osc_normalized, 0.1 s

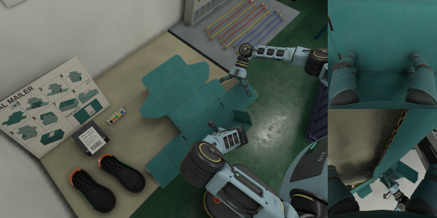R 492 -226 846, -29 66 -69, -96 -22 19, 112, tips 18 -95 112, 19 94 113, -19 93 114, -19 -96 111. L 411 48 810, 41 0 -91, -1 -100 0, 112, tips 19 67 130, 19 -66 131, -19 -69 130, -19 67 130. Base. Camera 325 432 1722, 35 -33 -88, -70 -72 -1

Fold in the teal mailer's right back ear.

[-0.046, 0.028, 0.079, 0.000, 0.000, 0.000, -1.00, 0.000, 0.000, 0.000, 0.000, 0.000, 0.000, 0.000, 0.000, 0.000, 0.000, 0.000, 0.000, 0.000, 0.000, 0.000, 0.000, 0.000, 0.000, -0.83, 0.000, -0.030, 0.007, 0.000, 0.038, 0.007, 0.000, 0.039, 0.008, 0.000, -0.043, 0.013, 0.000, 0.000, 0.000]
